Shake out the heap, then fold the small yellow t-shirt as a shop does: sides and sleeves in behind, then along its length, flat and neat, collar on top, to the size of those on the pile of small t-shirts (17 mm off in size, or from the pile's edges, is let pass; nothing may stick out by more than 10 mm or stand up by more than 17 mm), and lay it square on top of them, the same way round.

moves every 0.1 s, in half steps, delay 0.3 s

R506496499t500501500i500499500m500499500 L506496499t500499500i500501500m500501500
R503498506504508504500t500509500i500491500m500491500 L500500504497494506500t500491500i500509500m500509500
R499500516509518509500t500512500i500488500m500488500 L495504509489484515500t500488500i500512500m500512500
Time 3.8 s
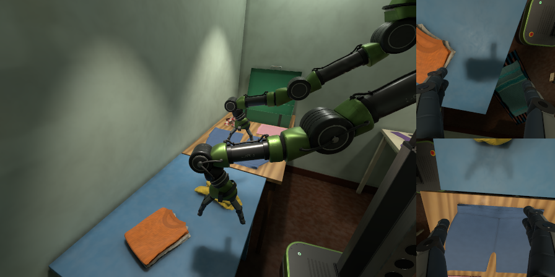C527 R553635509500600500404500528126t500425646i512574647m488574647e614549489 L516635370500600500596500472126t500575645i512426647m488426647e580550366

R496502524513528513500t500511499i500489499m500489499 L489506513484476524500t500489500i500511500m500511500
R497500528515534515500t500510499i500490499m500490499 L489506515482470528500t500489500i500511500m500511500
R499500528515536515500t500511500i500489500m500489500 L492504517484468528500t500489500i500511500m500511500
R501498528515536515500t500512500i500488500m500488500 L494502517486468527500t500489500i500511500m500511500
R502496526513536515500t500512500i500488500m500488500 L497498516488468527500t500489500i500511500m500511500
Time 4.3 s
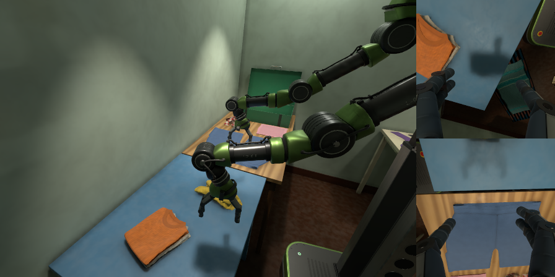C527 R552635512496600506408494539106t500438646i512560647m488560647e617552489 L514636371491599493598507481107t500562646i512439647m488439647e583553368

R502494526513536515500t500504500i500497500m500497500 L499496516488468527500t500489500i500511500m500511500
R504492524511536515500t500515499i500489500m500489500 L503494516490466525500t500489500i500511500m500511500
R508492523511536513500t500504500i500497500m500497500 L507494515492466525500t500489500i500511500m500511500
R512490521509536513500t500515498i500488499m500488499 L512492517494464525500t500489500i500512500m500512500
R512488521507538513500t500497500i500501500m500501500 L516490517494464525500t500496499i500503499m500503499
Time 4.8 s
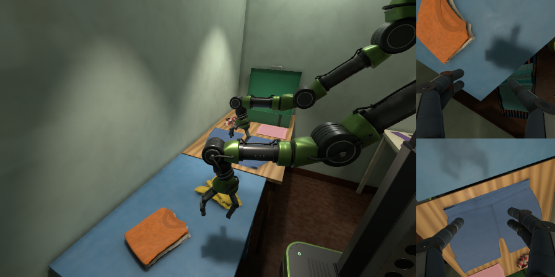C527 R551635519488597519424479561077t500452645i512547647m488547647e624559489 L512636374475594479596527504073t500545646i512456647m488456647e592562370

R516488517507538513500 L518488516496464522500t500486497i500511498m500511498
R518486516507538511500 L522486516496464522500t500496499i500503499m500503499
R519484514505538512500 L526486516498464522500t500487497i500511498m500511498
R519484514503538512500 L530484515500464522500t500503501i500500501m500500501
R523484510503538512500 L532484517502462520500
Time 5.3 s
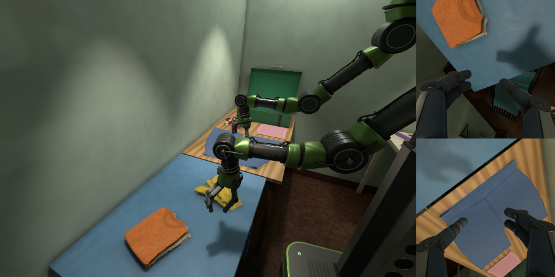C527 R553633524486595529446468578067t500458645i512542647m488542647e631566488 L514635378466588466585544528043t500530644i512469646m488469646e601569372

R525482508503536512500 L534482517504462520500t500506502
R527480506501538512500 L538482519506462518500
R527480506499538512500 L542482518508462517500i500499500m500499500
R528480503499538512500 L546482518508462517500
R530480501499536512500 L548482518509462515500
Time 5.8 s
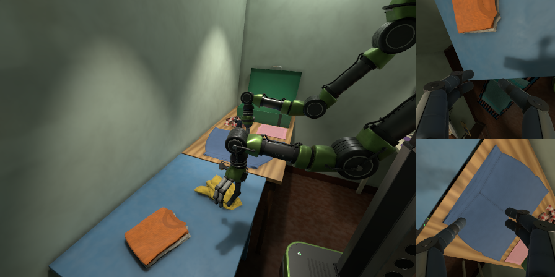C527 R558629527487592536474462589069t500457645i512543647m488543647e639571486 L520631382464582456566556550043t500531645i512471646m488471646e611575372

R530476499497536512500 L550482517511462515500
R532476495495536511500 L552482519513462513500
R531476493493538511500 L556480519513462513500
R533476491493538511500 L556480521513464511500
R535474489493536511500 L558480521515464511500
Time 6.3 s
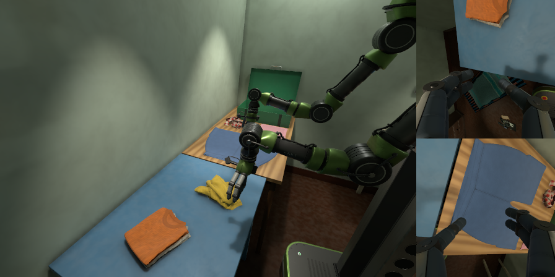C527 R564625527489592538504462593069t500457645i512543647m488543647e647576484 L530627386467581452541558570044t500531646i512470647m488470647e621579371

R535474487493534511500 L560478523517464508500
R535472485491534511500 L562478522519462508500
R537472483489536511500 L564476524521464506500
R536470481487534511500 L564476524521464506500
R536470479487534511500 L566476524522464504500
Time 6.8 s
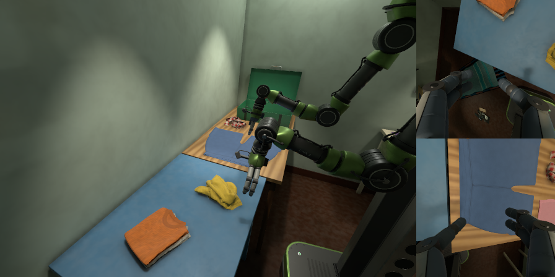C527 R571620525492593535532469589069t500457645i512543647m488543647e655580481 L543623391474584453514551585044t500531646i512470647m488470647e632583369

R536468477487532511500 L569474526522464504500
R536466475487532511500 L569472526524466502500
R536466473485532511500 L569470526524466500500
R537466468483532512500 L571470526526468500500
R535464467483530512500 L571468528528468497500
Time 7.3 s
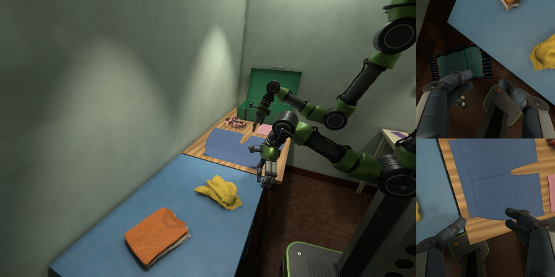C527 R579613521492596528557481580069t500457645i512543647m488543647e663583478 L558618397483591462487536592044t500531646i512470647m488470647e643585365

R535462465481530510500 L573464527528468497500
R537460464481528510500 L573462529530468495500
R537460462479528510500 L573460529530470493500
R537458460479528512500 L573458529531472491500
R534456459479526512500 L575454527531472491500
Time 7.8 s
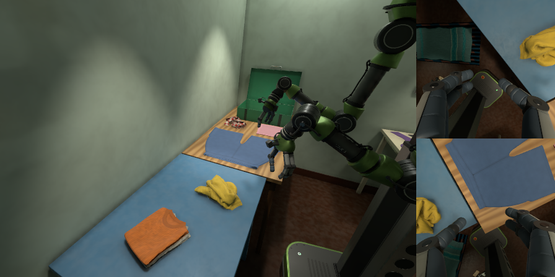C527 R586605513489598517576496565069t500457645i512543647m488543647e672585474 L573611403491597478464518592044t500531646i512470647m488470647e653586360

R527464467483520510500 L560462521525478492500
R518480480490512505500
L512492503
hold
hold
